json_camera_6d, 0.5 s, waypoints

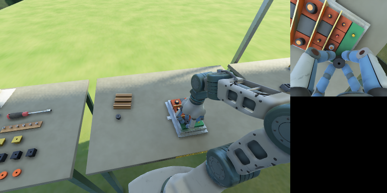R 219 128 672, 0 70 71, -10 71 -70, 28, tips 0 -23 158, 23 0 158, 0 24 158, -24 0 157. Base. Camera 650, 0 -70 -71
{"arm": {"position": [0.219, 0.128, 0.672], "rotation": [0.995, 0.070, -0.071, -0.100, 0.711, -0.696], "gripper": 0.028, "thumb": [0.000, -0.023, 0.158], "index": [0.023, 0.000, 0.158], "middle": [0.000, 0.024, 0.158], "ring": [-0.024, 0.000, 0.157]}, "base": [0.000, 0.000, 0.000]}

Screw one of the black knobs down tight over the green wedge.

{"arm": {"position": [0.219, 0.128, 0.672], "rotation": [0.497, 0.623, -0.604, -0.868, 0.359, -0.344], "gripper": 0.009, "thumb": [0.000, -0.013, 0.153], "index": [0.006, 0.000, 0.149], "middle": [0.000, 0.006, 0.149], "ring": [-0.009, 0.000, 0.150]}, "base": [0.000, 0.000, 0.000]}
